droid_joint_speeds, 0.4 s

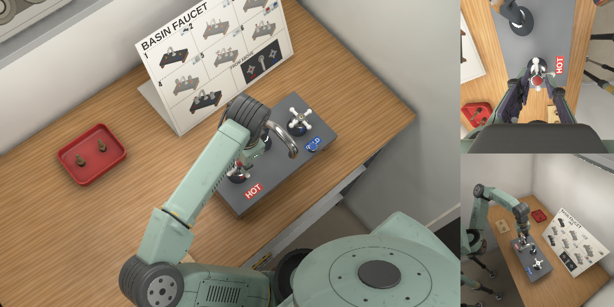R joints -60 121 59 122 48 96 -159, 530 -87 153, 0 0 -100, -100 7 0, 31. Torso joints 579. Base. Camera 222 269 1328, 27 -28 -92, -64 -77 5

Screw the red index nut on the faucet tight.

[0.03, -0.04, -0.01, 0.00, 0.02, 0.04, 0.15, 0.91, 0.000, 0.000, 0.000, 0.000]
